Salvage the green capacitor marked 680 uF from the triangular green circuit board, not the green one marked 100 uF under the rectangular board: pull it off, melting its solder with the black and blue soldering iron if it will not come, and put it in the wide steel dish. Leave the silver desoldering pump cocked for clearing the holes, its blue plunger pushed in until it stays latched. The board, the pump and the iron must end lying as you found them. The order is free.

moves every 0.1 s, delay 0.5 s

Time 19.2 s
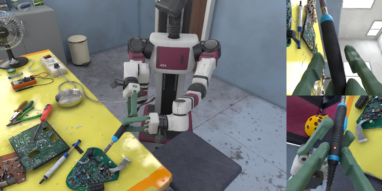C535 R489627401506550414460580544019e494654475 L479629392401498490505404473038e563631453

hold
hold
hold
hold
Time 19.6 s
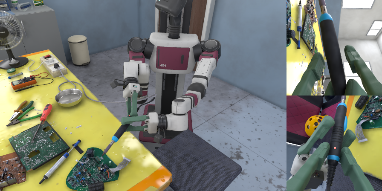C535 R489627401506550414460580544019e494654475 L480629392401498490505404473038e564632454

hold
hold
hold
R500500500500500500513
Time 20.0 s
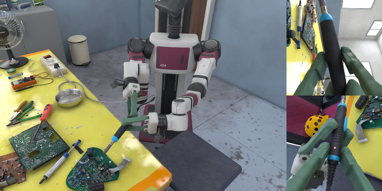C535 R489627401506550414460580544019e494654475 L479629392401498490505404473024e563631453

hold
hold
hold
hold
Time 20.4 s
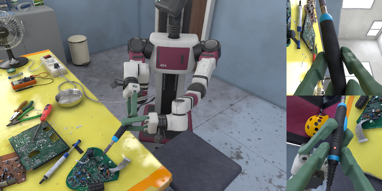C535 R489627401506550414460581544019e494654475 L479629392401498490505404473023e563631453

hold
hold
R500499501
R496496503
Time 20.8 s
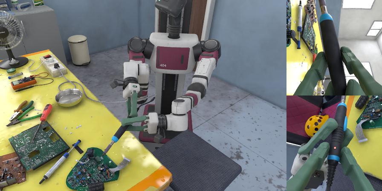C535 R489627401506550414460581544025e494654475 L479629392401498490505404473023e563631453

R488491506
R481488508501500501500
R477490508502499502500
R474498505503498506504
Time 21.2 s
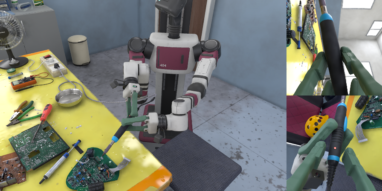C535 R489627401506550414460581544032e494654475 L479629392401498490505404473023e563631453

R470508501504497511500
R468515499506496514500
R467517499506495515500
R467518499506495515500 L505502504498501499500
